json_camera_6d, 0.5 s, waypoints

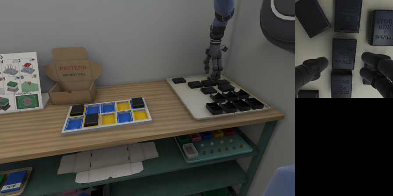R 388 -153 1088, 2 87 49, 20 48 -85, 57, tips 0 -39 176, 15 40 178, -15 40 177. Base. Camera 498, -2 -87 -49
{"arm": {"position": [0.388, -0.153, 1.088], "rotation": [0.979, -0.119, 0.163, 0.200, 0.481, -0.854], "gripper": 0.057, "thumb": [0.000, -0.039, 0.176], "index": [0.015, 0.040, 0.178], "middle": [-0.015, 0.040, 0.177]}, "base": [0.000, 0.000, 0.000]}

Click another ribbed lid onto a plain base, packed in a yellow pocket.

{"arm": {"position": [0.391, -0.112, 1.113], "rotation": [0.979, -0.124, 0.160, 0.200, 0.486, -0.851], "gripper": 0.064, "thumb": [0.000, -0.044, 0.176], "index": [0.015, 0.042, 0.178], "middle": [-0.015, 0.042, 0.178]}, "base": [0.000, 0.000, 0.000]}
